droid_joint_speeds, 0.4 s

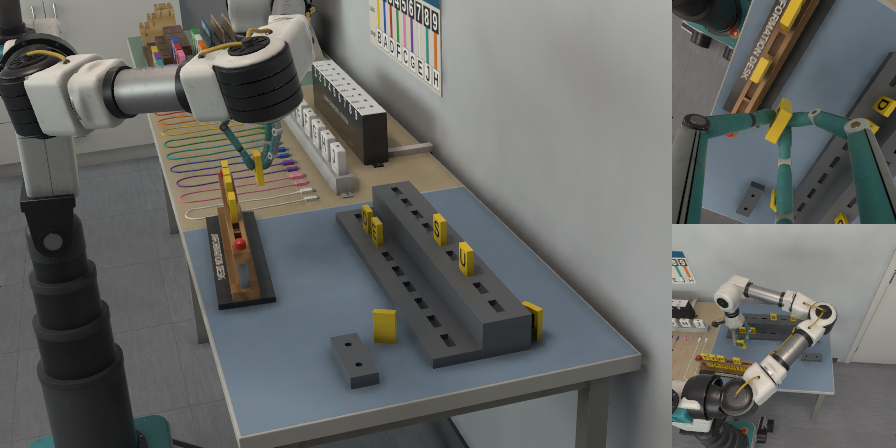R joints 103 44 -87 120 -78 96 -101, 378 -100 216, -3 0 -100, 100 -6 -3, 6, tips 0 -16 199, 6 4 198, -4 4 199. Torso joints 327. Base. Camera 140 -1666 813, 21 89 -42, 97 -25 -6

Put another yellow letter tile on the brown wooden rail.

[-0.16, 0.11, -0.05, 0.28, -0.16, -0.12, 0.17, 1.00, 0.000, 0.000, 0.000, 0.002, -0.001, 0.000, 0.000, 0.000, 0.000, 0.000, 0.000, 0.000, 0.000]
